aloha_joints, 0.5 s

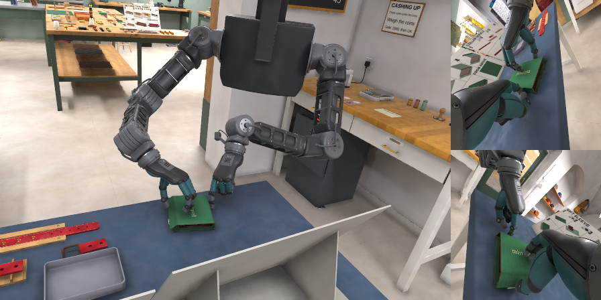R joints 42 30 -38 73 90 -67 -73, 618 -143 913, 17 23 -96, 9 96 25, 50, tips 13 13 124, 21 78 126, 4 77 125, -13 78 122. L joints 33 9 -57 99 1 -88 37, 510 -30 892, 6 19 -98, -96 29 0, 0, tips 33 -78 94, 26 -107 122, 5 -40 64, -10 -38 59. Torso joints 388. Base. Camera 1342 63 1471, -89 -12 -45, -18 98 11
[0.576, 0.155, -0.995, 1.731, 0.013, -1.530, 0.652, 0.00, 0.033, -0.078, 0.094, 0.026, -0.107, 0.122, 0.005, -0.040, 0.064, -0.010, -0.038, 0.059, 0.735, 0.528, -0.655, 1.269, 1.564, -1.171, -1.269, 0.52, 0.013, 0.013, 0.124, 0.021, 0.078, 0.126, 0.004, 0.077, 0.125, -0.013, 0.078, 0.122, 0.388, 0.000, 0.000, 0.000]

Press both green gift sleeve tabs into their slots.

[0.578, 0.150, -0.998, 1.723, 0.015, -1.524, 0.648, 0.00, 0.033, -0.078, 0.095, 0.032, -0.113, 0.120, 0.005, -0.040, 0.065, -0.010, -0.038, 0.059, 0.728, 0.521, -0.651, 1.269, 1.578, -1.174, -1.275, 0.37, 0.018, 0.020, 0.124, 0.021, 0.078, 0.126, 0.004, 0.077, 0.125, -0.013, 0.078, 0.122, 0.388, 0.000, 0.000, 0.000]
